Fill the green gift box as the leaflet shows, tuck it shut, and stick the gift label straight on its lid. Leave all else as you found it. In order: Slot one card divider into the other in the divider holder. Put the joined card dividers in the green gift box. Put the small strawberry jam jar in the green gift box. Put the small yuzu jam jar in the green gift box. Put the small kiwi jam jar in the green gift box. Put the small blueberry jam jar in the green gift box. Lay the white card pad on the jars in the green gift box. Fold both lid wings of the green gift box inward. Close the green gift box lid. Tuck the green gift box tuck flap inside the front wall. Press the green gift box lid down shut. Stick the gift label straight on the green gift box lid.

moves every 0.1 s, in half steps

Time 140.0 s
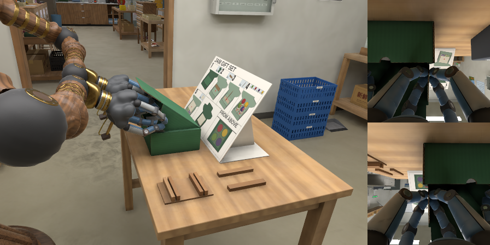C525 R485590455585544529507437577010t500485679i514501679m501514679r486499679e447539335 L472591494585543529448564557010t500515679i514499679m501486680r487501679e368546567

Rt500494500i507499500m499506500r493501500 Lt500506500i506501500m499494500r493499500
Rt500488500i511499500m500511500r487501499 Lt500510500i512501499m499488499r488500500
Rt500490500m500509500r490501500 Li510500500m499490500
Rt500495500 Lr493500500
Ri503500500 Lm500498500
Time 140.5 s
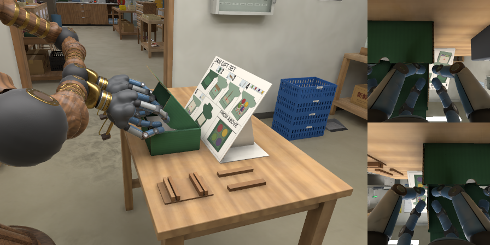C525 R485590455585544529507437577032t500473679i525500679m500525678r475500679e447539335 L472591494585544529448563557031t500525679i525500679m500474679r475500679e368546567

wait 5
R498500499
hold
hold
hold
R485490494t500499500i502500500m500502500r498500500 L485490494499500502500t500502500i502500500m500498500r499500500
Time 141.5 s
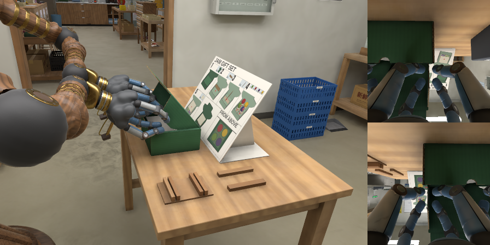C525 R485591455585544529507437577032t500474679i526500679m500526679r474500679e447539335 L472591494585544529448563557031t500525679i526500679m500475679r474500679e368546567

R471480491499500502500 L472482489
R461470485r499500500e500492494 L462474487499500504500
R457466479499500502500e501488487 L455468489499500504500r499500500
R469460464499500502500e497480469 L455462506499500504500
R487458450496498505500t500503500i497500500m500498500r503500500e494464448 L457458522t500503500i503500500m500497500r497500500
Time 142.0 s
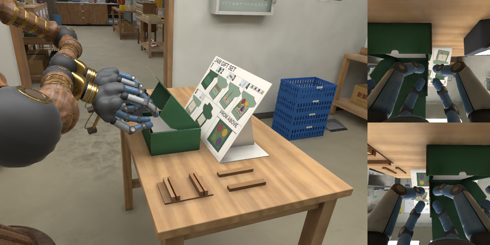C525 R476583449584546529508437577035t500473679i528500679m500527679r473500679e446536330 L462584492584547528446563556035t500527679i527500679m500473679r473500679e366544569

R509464448488490515500t500508500i491500500m500492500r509500500e498428433 L466440517500500500500t500505500i505500500m500495500r495500500e486470525
R531472454477480526500t500502499i498500499m500499499r502500499e499400429 L477422500501500498500e509470510
R541480466473474532500t500504498i493500497m500493497r507500497e493422440 L487416472501500496500e538480485
R542486480470472538500t500504500i496500500m500497500r504500500e488462459 L500416449e566488463
R544490487469470537500t500503501i497500501m500498501r503500501e494488483 L512418442501498496500e579488451
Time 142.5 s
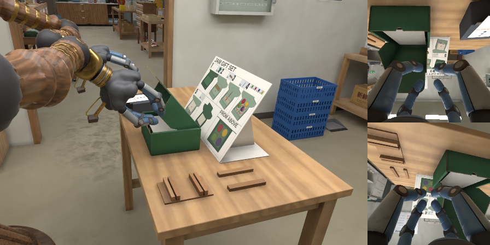C525 R482577439568567530506454589024t500478677i521500677m500522677r479500677e444519314 L456566490585546528447563557045t500532679i532500679m500468679r468500679e371538569

R543490489469468537500t500502501i498500501m500499502r502500501e505492504 L521418446502498494500e578484448
R540490490470468538500t500502500i497500500m500496500r502500500e521466523 L528424451e571480450
R540490492470470538500t500502499i497500499m500498499r503500499e534436539 L532432456501500496500e562476455
R541490494469470537500t500505497i492500496m500493496r508500496e540434556 L525450469e543482465
R542490497469468535500t500500501i499500500m500499500r501500500e540444573 L515468482e526488478
